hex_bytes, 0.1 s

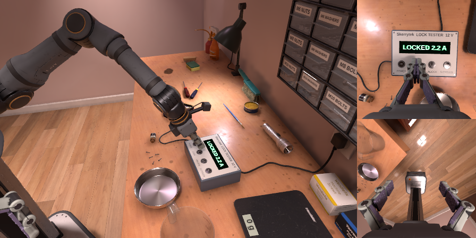R -256 286 104, 0 100 0, -62 0 -79, 106. L 37 531 570, 41 90 12, 29 0 -96, 0. Camera 1411, -4 59 81, 100 7 0

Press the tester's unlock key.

800800800800800800001800800800800800800FF3
